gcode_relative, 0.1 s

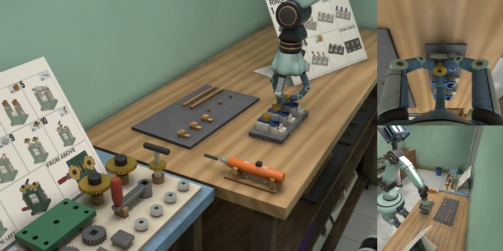R 391 -19 47, 1 0 -100, -86 51 -1, 20, tips 0 -19 132, 16 8 132, -15 9 132. Base. Camera -14 1125 584, 48 -75 -46, -85 -53 -2

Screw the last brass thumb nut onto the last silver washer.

G91 G1 X0.0 Y0.1 Z-0.4 A0.2 B0.1 C-12.1 S5.5
